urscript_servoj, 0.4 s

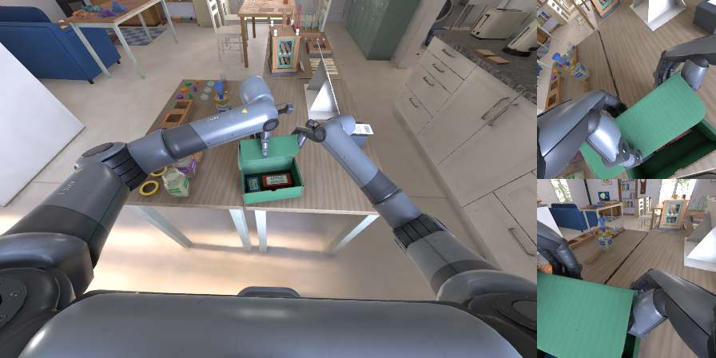R joints 33 30 -29 90 54 -61 40, 647 -68 970, -18 56 -81, 98 14 -13, 8, tips 18 33 122, 24 56 122, 6 60 123, -14 63 122. L joints 62 36 -60 95 55 -91 76, 596 33 1019, -34 -7 -94, -92 -17 34, 63, tips 17 -7 123, 27 -87 124, 6 -87 124, -16 -85 121. Torso joints 736. Base. Head 2 54. Camera 123 2 1482, 59 2 -81, 3 -100 0
servoj([0.5748, 0.5254, -0.5021, 1.5793, 0.9465, -1.0674, 0.7019]) # right
rq_move(234) # right
set_thumb([0.018, 0.033, 0.122]) # right
set_index([0.024, 0.056, 0.122]) # right
set_middle([0.006, 0.060, 0.123]) # right
set_ring([-0.014, 0.063, 0.122]) # right
servoj([1.0901, 0.6300, -1.0439, 1.6632, 0.9641, -1.5829, 1.3287]) # left
rq_move(88) # left
set_thumb([0.017, -0.007, 0.123]) # left
set_index([0.027, -0.087, 0.124]) # left
set_middle([0.006, -0.087, 0.124]) # left
set_ring([-0.016, -0.085, 0.121]) # left
set_torso([0.736])
set_base([0.000, 0.000, 0.0000])
set_head([0.0275, 0.9435])

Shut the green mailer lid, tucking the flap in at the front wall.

servoj([0.5882, 0.5929, -0.4344, 1.5574, 1.0434, -1.1105, 0.6231]) # right
rq_move(183) # right
set_thumb([0.017, 0.023, 0.123]) # right
set_index([0.025, 0.067, 0.124]) # right
set_middle([0.006, 0.069, 0.124]) # right
set_ring([-0.015, 0.071, 0.121]) # right
servoj([1.0757, 0.6386, -1.0560, 1.6898, 0.9352, -1.5752, 1.3479]) # left
rq_move(95) # left
set_thumb([0.017, -0.009, 0.123]) # left
set_index([0.027, -0.085, 0.124]) # left
set_middle([0.006, -0.086, 0.125]) # left
set_base([0.000, 0.000, -0.0006])
set_head([0.0264, 0.9442])
